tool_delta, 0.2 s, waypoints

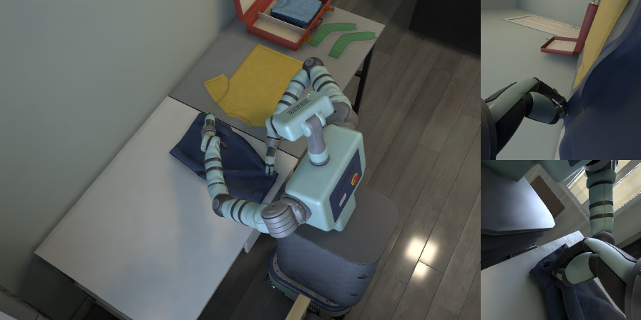R 20 1787 1012, -8 96 -25, -27 -26 -92, 0, tips 13 36 102, 19 45 104, 5 45 104. L -256 1790 1288, -37 73 58, -21 54 -82, 0, tips 12 -38 102, 18 -46 106, 3 -37 101. Base. Camera 1955, -5 86 51, 100 6 0

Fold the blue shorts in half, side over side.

R503495501t503526485i497483490m499492495 L503496501t505474485i498523488m500503498 B500500500
